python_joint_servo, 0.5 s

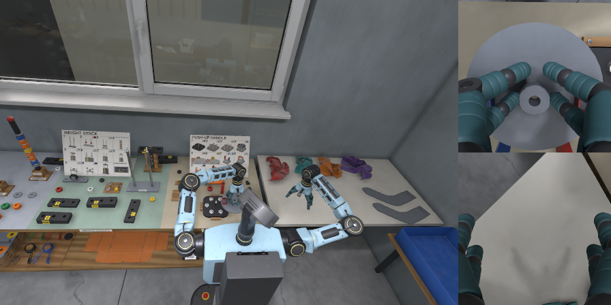R joints -21 99 43 113 -73 106 161, 378 -382 207, -1 0 -100, 65 76 0, 112, tips 19 -66 131, 19 66 131, -19 66 131, -19 -66 131. L joints 107 6 -106 75 -57 86 154, 435 -30 109, -24 -1 -97, -1 100 -1, 10, tips 19 15 129, 19 -11 128, -19 -23 131, -19 24 131. Torso joints 538. Base. Camera -457 186 1236, 76 -12 -64, -7 -99 10
right.servo_j([-0.373, 1.735, 0.751, 1.972, -1.275, 1.851, 2.804])
right.gripper.move(0.112)
right.move_thumb(0.019, -0.066, 0.131)
right.move_index(0.019, 0.066, 0.131)
right.move_middle(-0.019, 0.066, 0.131)
right.move_ring(-0.019, -0.066, 0.131)
left.servo_j([1.875, 0.105, -1.852, 1.318, -0.992, 1.506, 2.693])
left.gripper.move(0.010)
left.move_thumb(0.019, 0.015, 0.129)
left.move_index(0.019, -0.011, 0.128)
left.move_middle(-0.019, -0.023, 0.131)
left.move_ring(-0.019, 0.024, 0.131)
torso.move(0.538)
base.move(0.000, 0.000, 0.000)

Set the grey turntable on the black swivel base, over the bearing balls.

right.servo_j([-0.372, 1.732, 0.750, 1.972, -1.278, 1.853, 2.802])
left.servo_j([1.895, 0.389, -1.901, 1.453, -1.042, 1.550, 2.538])
left.move_index(0.019, -0.011, 0.127)
left.move_middle(-0.019, -0.010, 0.127)
left.move_ring(-0.019, 0.010, 0.127)
